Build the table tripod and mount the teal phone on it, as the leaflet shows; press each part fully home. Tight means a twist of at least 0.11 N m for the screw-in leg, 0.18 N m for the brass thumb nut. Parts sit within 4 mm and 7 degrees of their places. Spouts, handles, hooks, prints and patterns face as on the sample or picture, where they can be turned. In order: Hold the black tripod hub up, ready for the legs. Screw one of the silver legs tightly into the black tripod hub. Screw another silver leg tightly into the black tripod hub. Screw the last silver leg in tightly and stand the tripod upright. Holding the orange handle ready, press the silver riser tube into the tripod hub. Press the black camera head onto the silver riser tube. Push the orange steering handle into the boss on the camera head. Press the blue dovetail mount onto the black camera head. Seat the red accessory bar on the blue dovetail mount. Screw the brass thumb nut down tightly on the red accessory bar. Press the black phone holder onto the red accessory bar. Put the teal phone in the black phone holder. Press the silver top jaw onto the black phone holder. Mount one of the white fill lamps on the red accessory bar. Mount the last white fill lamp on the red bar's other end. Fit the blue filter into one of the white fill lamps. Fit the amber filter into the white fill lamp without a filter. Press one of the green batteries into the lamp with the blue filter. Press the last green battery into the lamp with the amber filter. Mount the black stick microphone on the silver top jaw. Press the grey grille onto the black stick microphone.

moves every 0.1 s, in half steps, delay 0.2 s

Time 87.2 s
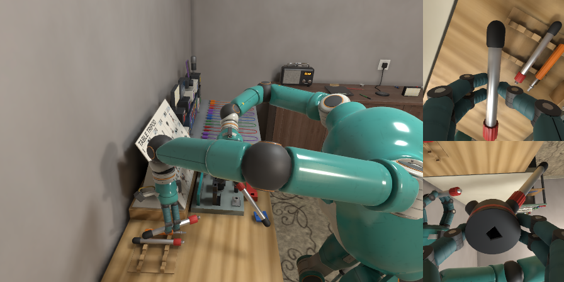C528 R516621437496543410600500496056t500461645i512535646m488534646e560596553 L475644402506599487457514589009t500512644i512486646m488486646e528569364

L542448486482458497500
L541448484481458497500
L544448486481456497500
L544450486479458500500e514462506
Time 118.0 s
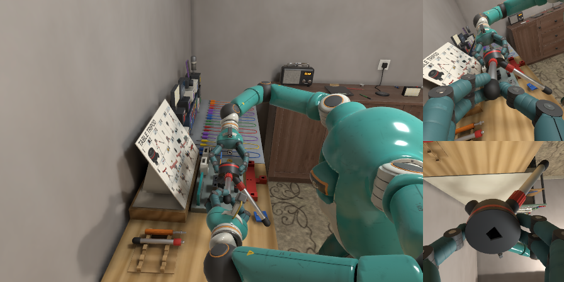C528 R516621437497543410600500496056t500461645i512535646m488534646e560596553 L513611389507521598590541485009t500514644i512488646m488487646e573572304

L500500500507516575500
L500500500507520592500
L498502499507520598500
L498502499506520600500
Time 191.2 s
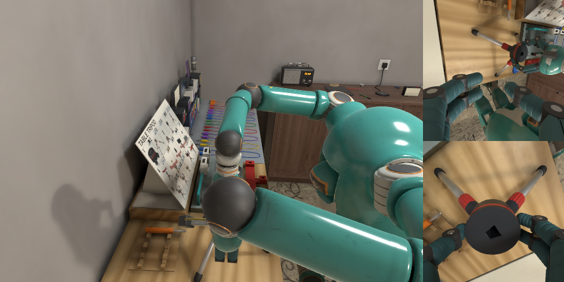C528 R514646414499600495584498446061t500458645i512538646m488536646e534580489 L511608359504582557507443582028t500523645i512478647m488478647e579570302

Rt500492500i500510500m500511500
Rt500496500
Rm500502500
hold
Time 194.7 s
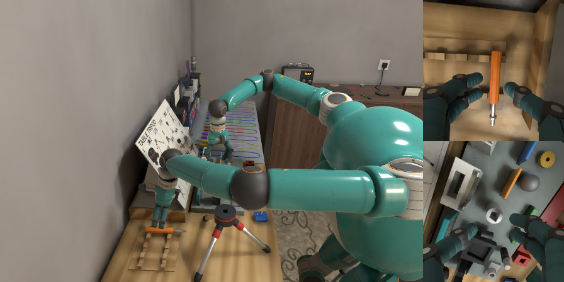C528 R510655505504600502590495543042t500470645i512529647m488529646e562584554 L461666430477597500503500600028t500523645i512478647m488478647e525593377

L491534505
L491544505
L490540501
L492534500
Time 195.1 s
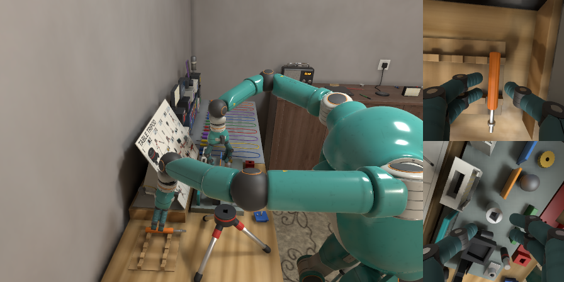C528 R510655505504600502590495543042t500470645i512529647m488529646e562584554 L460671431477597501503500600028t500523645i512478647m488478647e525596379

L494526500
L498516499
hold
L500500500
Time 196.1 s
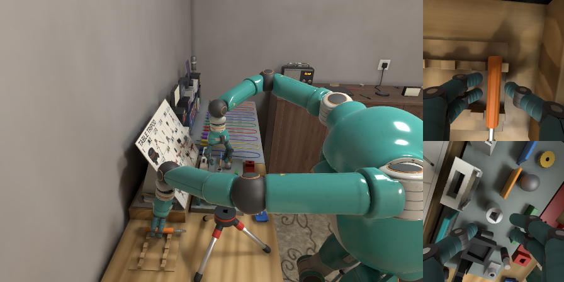C528 R510655505504600502590495543042t500470645i512529647m488529646e562584554 L458677431477597501503500600028t500523645i512478647m488478647e526601382

Lt500495500i500505500
Li500505500m500505500
Lt500495500i500505500m500506500
Lt500495500i500505500m500505500
Lt500495500i500505500m500506500
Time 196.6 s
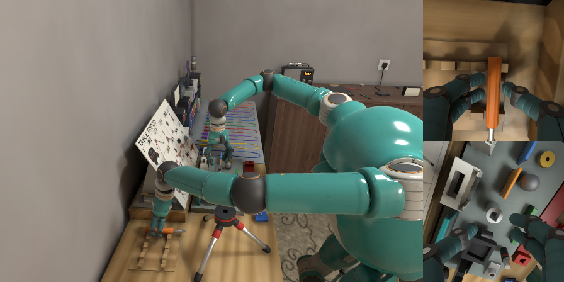C528 R510655505504600502590495543042t500470645i512529647m488529646e562584554 L458677431477597501503500600020t500519645i512482647m488482647e526601383

Lt500501500i500502500m500501500
Lt500487494i500510496m500511495
L500502500t500474486i500520491m500521490
Lt500465478i500527486m500528485
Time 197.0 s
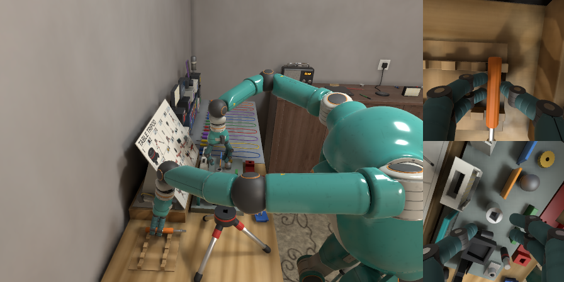C528 R510655505504600502590495543042t500470645i512529647m488529646e562584554 L458677431477597501503500600015t500517646i512485647m488485648e526601383

L500496500t500467479
L500480500t500468480i500527486m500528485
L501458498t500469481
L514436490504496499500
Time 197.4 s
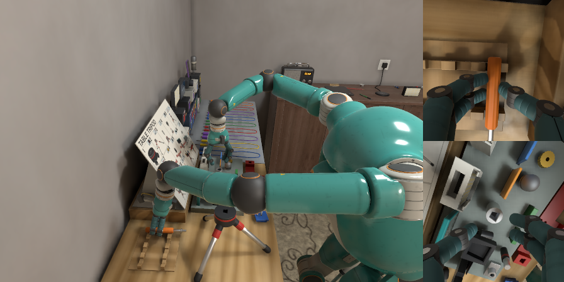C528 R510655505504600502590495543042t500470645i512529647m488529646e562584554 L458677431477597501503500600011t500514644i512486646m488486647e526601383

L527426478509492495500
L541434468519482493500
L550450463526472490500
L548464464532464487500
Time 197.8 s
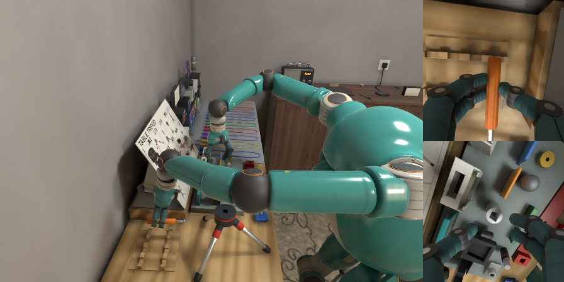C528 R510655505504600502590495543042t500470645i512529647m488529646e562584554 L462663428479598504499495600011t500514644i512486646m488486647e525593374

L543470467535460484500
L539476468536460479500
L537476469535460478500
L536478471535460476500
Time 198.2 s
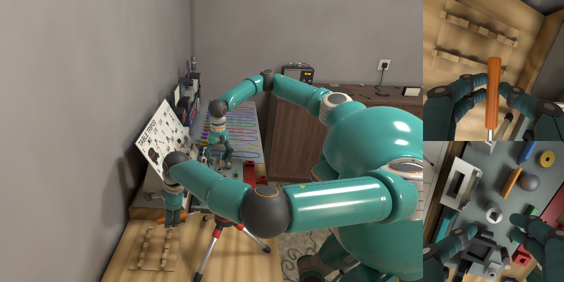C528 R510655505504600502590495543042t500470645i512529647m488529646e562584554 L472655421485596523471474592011t500514644i512486646m488486647e528588353

L536478471534462474500e531502433
L537478471533462470500e534500436
L537478471532464468500
L537478471530466467500
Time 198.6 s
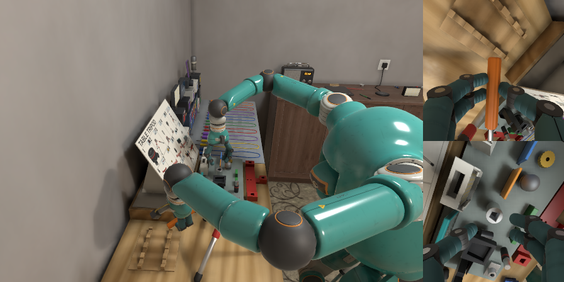C528 R510655505504600502590495543042t500470645i512529647m488529646e562584554 L480650415493590543441462571011t500514644i512486646m488486647e534589337

L537480471529466465500
L537478471528468461500
L537480471528470459500
L537480471528472459500
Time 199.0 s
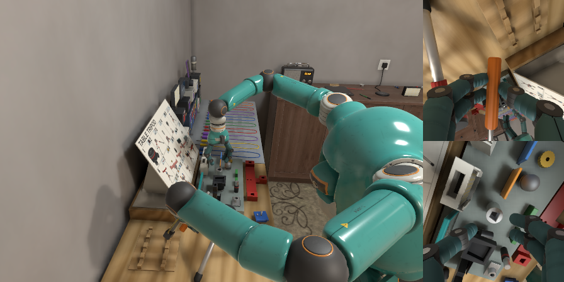C528 R510655505504600502590495543042t500470645i512529647m488529646e562584554 L488645409501579561416467544011t500514644i512486646m488486647e542590325

L537482471525472457500
L537482471524474454500
L537482471524478452500
L539482470524480452500
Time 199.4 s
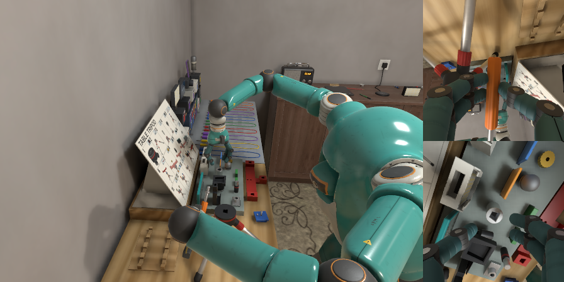C528 R510655505504600502590495543042t500470645i512529647m488529646e562584554 L496641402509564576402490520011t500514644i512486646m488486647e550592315

L537482471521482450500
L540482472521484448500
L538484473521486448500
L537484471518488447500
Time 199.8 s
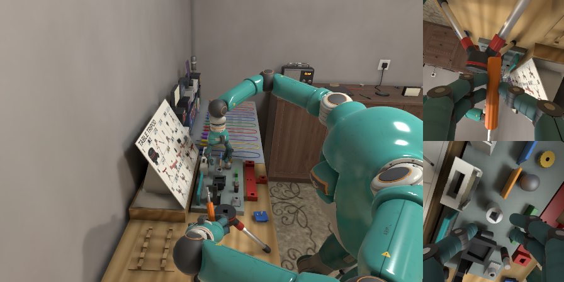C528 R510655505504600502590495543042t500470645i512529647m488529646e562584554 L504636396517546587403525506011t500514644i512486646m488486647e557593309

L537484471518492445500t500470482i500528485m500529484
L539486470518494445500e518498489
L539488470518496445500
L541488470516500446500
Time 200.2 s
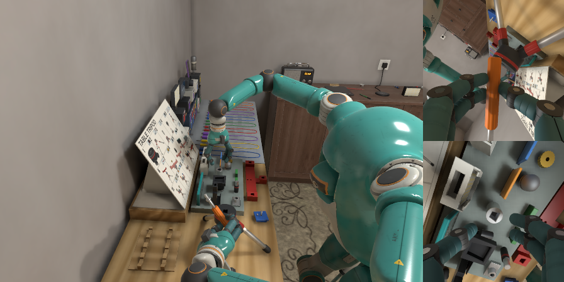C528 R510655505504600502590495543042t500470645i512529647m488529646e562584554 L513632390524525594420560504011t500514644i512486646m488486647e563594306

L543490469516502446500
L547490466512504449500
L550492465512506453500
L552500464511506464500
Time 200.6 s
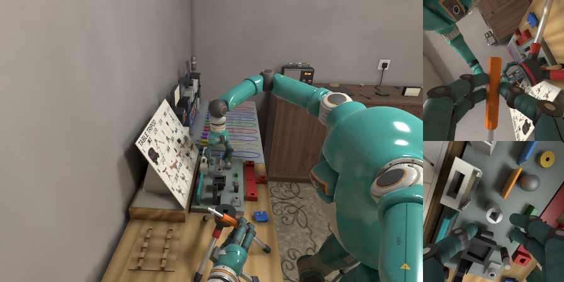C528 R510655505504600502590495543042t500470645i512529647m488529646e562584554 L522629383529503596450586512011t500514644i512486646m488486647e567594303

L548510466507504475500
L533520476503504487500
L518524489500502494500
L507518496
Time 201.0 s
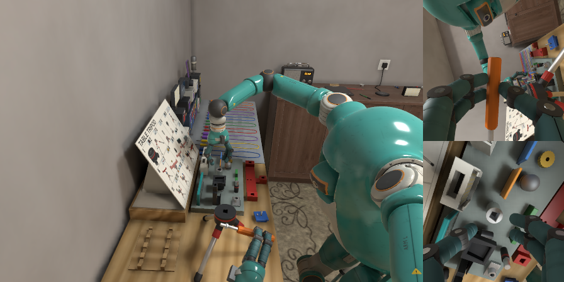C528 R510655505504600502590495543042t500470645i512529647m488529646e562584554 L532630376531490594473594519011t500514644i512486646m488486647e572594300

hold
hold
hold
L499500502
R501500504 L500500506 B500502500
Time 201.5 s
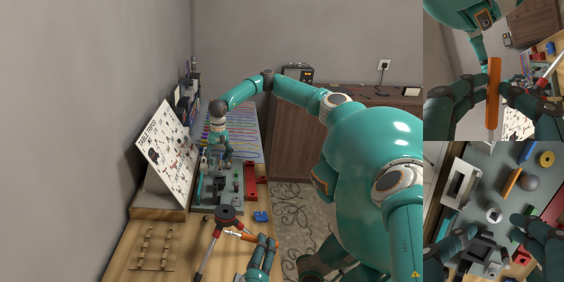C528 R510655505504600502590495543042t500470645i512529647m488529646e562584554 L534633375532490594474595519011t500514644i512486646m488486647e573595300

R501500510 L501500510 B500504500
R501500512 L501500512 B500507500
R502500516 L501500516 B500509500
R502500520 L499500519 B500511500
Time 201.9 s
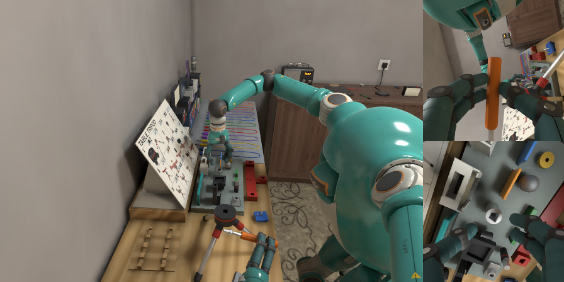C528 R510655505504600502590495543042t500470645i512529647m488529646e563584553 L534633375532490594474595519011t500514644i512486646m488486647e572595300

R500500523 L500500523 B500512500
R501498527 L501500527 B500513500
R502498529 L504500528 B500514500
R502500531 L502500531 B500515500
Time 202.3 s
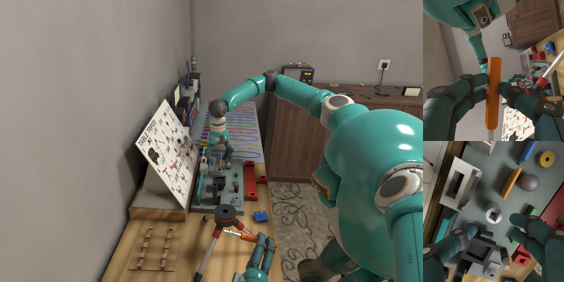C528 R510655505504600502590495543042t500470645i512529647m488529646e565584551 L533633375532490594474595519011t500514644i512486646m488486647e571596296

R502500531 L502500531 B500516500
R502500531 L500500531t500470483 B500516500
R502500531 L502500531e489500505 B500516500
R502500531 L502500531 B500515500
